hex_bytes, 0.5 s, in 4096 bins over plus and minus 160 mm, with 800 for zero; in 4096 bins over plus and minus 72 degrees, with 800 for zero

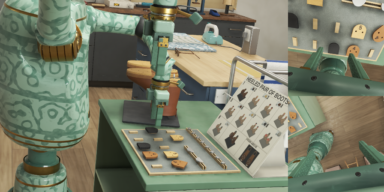R 63 270 1214, 0 100 0, 8 0 -100, 110. L 102 573 1668, -1 100 2, 20 2 -98, 63. Base. Camera 702, 3 28 96, 99 -10 0

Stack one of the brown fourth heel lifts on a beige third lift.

800800800800800800000691B5EABC8008077B06DF800800800
